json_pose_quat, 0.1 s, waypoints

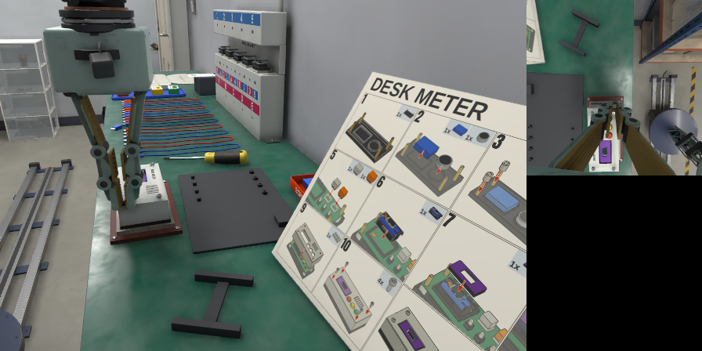R 747 175 79, 0 0 -100, -74 -67 0, 8. Base. Camera 1214 -178 346, -48 79 -40, 85 52 1
{"arm": {"position": [0.747, 0.175, 0.079], "rotation": [0.000, 0.915, -0.403, 0.000], "gripper": 0.008}, "base": [0.000, 0.000, 0.000]}

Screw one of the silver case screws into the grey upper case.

{"arm": {"position": [0.743, 0.172, 0.079], "rotation": [0.000, 0.829, -0.560, 0.000]}}
